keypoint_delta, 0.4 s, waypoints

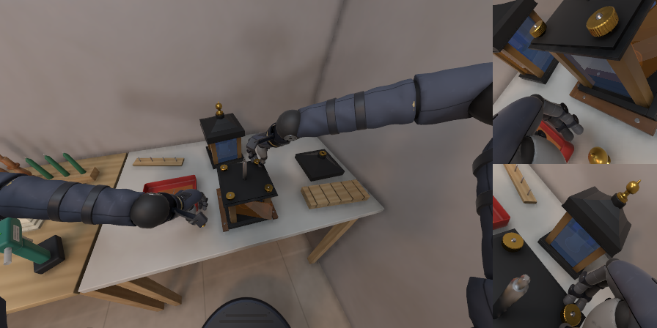R 39 412 430, 0 100 0, -55 0 84, 20, tips 15 29 124, 24 63 126, 6 64 125, -10 42 57, -22 41 52. L -160 512 279, 0 100 0, -26 0 -97, 40, tips 15 -20 124, 24 -74 126, 6 -74 125, -10 -40 66, -22 -39 59. Base. Head 0 45. Camera 590, 0 70 71, 100 0 0

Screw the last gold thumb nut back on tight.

R500500502474500508525500489t501507499i499494498m500496498r500500500l500500499 L500499500499500501501500500t500500500r500500500l500500500 E502503
